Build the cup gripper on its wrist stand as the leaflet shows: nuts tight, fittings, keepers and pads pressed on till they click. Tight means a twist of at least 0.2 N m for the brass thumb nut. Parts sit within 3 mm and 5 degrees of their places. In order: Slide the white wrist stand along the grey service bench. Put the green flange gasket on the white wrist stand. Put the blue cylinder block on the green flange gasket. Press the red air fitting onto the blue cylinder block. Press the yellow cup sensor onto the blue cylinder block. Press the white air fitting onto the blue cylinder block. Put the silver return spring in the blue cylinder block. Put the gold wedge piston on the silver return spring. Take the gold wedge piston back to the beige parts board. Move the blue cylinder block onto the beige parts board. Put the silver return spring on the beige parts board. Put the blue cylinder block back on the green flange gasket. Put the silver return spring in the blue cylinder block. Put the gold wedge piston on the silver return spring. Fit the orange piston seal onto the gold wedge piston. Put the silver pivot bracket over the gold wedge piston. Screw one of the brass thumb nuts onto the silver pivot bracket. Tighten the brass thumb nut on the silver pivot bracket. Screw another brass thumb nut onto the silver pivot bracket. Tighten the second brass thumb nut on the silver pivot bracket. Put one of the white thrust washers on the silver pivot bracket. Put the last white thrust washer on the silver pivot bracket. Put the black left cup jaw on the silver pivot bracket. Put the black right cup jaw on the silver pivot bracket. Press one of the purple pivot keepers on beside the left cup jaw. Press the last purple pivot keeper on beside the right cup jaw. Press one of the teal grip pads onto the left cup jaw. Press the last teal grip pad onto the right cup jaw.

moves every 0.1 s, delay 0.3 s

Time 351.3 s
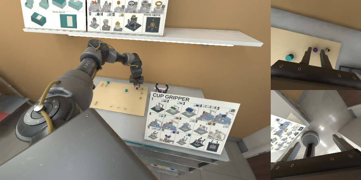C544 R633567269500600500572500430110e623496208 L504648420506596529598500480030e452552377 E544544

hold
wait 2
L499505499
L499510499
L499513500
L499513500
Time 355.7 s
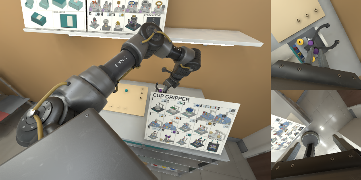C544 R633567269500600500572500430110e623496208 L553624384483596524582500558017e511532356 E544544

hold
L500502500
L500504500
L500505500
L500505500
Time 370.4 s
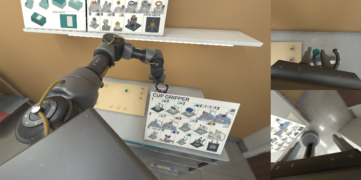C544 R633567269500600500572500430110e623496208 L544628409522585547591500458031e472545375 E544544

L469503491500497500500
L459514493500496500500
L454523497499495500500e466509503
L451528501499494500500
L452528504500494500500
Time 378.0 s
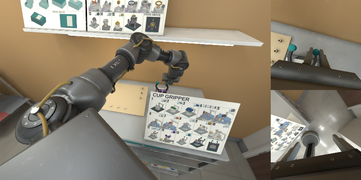C544 R633567269500600500572500430110e623496209 L563627407509585552599500483021e502542364 E544544

L500503500
L500503500
L500503500
hold
hold
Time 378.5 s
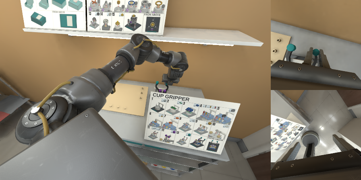C544 R633567269500600500572500430110e623496209 L563629407509585552599500483021e503543364 E544544

L500502500
L500501500
L500500500
L500498500
hold
hold
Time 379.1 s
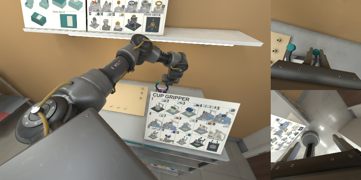C544 R633567269500600500572500430110e623496209 L563629407509585552599500483021e503544364 E544544

hold
L500499500500500500515
L500499500500500500510
hold
hold
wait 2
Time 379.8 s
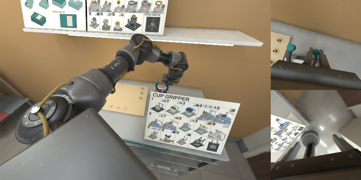C544 R633567269500600500572500430110e623496209 L563628407509585552599500483030e503543364 E544544

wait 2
L499492498
L499484497
L497480495
L493482492
L483485487
L472489483500499500500
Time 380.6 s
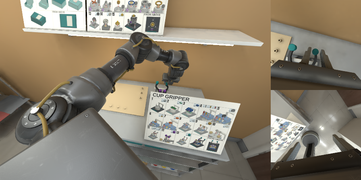C544 R633567269500600500572500430110e623496208 L563625406509585552599500483031e502541364 E544544

L461493482497495499500
L454494484494490497500e465483511
L448496488492485496500e460484511
L446497490491482495500e456489511
L445499492490480494500e453488509
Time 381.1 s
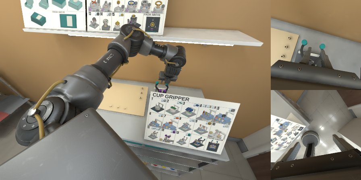C544 R633567269500600500572500430110e623496209 L550618399508586550599498487031e488533369 E544544

L446499492490480493500e449488507
L448498492491481492500e446495506
L451498493492482492500e446500504
L462498495494486494500
L473499496496490496500
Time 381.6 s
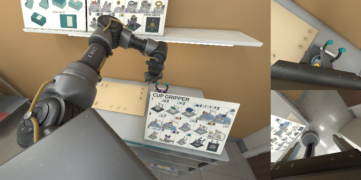C544 R633567269500600500572500430110e623496208 L523617394504592538597488519031e463528374 E544544

L484499498498494498500
L491500499499496499500
hold
hold
hold
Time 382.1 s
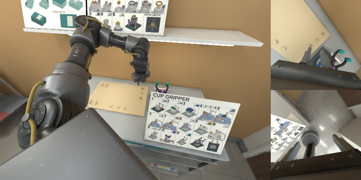C544 R633567269500600500572500430110e623496209 L509616392505594532591482538031e450529374 E544544

hold
hold
hold
hold
hold
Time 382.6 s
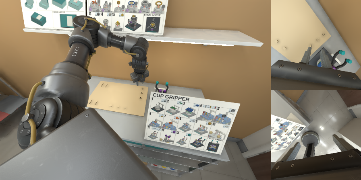C544 R633567269500600500572500430110e623496209 L508616392505595532590482539031e449529374 E544544

hold
hold
hold
hold
hold
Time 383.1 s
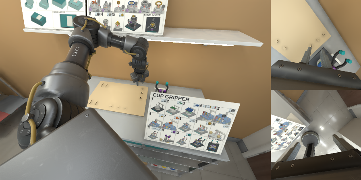C544 R633567269500600500572500430110e623496209 L508616392505595532590482539031e448529374 E544544

done
